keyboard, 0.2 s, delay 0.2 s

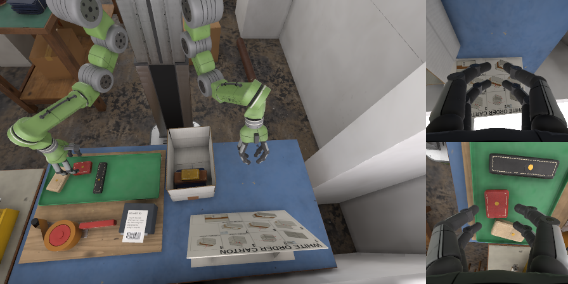R -561 821 325, 0 100 -1, 18 -1 -98, 61, tips 18 -39 147, 18 39 147, -18 39 147, -18 -39 146. L 187 680 303, 13 89 -43, 99 -10 9, 20, tips 18 18 147, 18 -18 146, -18 -18 146, -18 18 146. Base. Camera 1713, 5 88 47, 100 -5 0

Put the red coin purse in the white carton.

R> f13 s1 z9 thumb 0 -5 0 index 0 5 0 middle 0 4 0 ring 0 -4 0
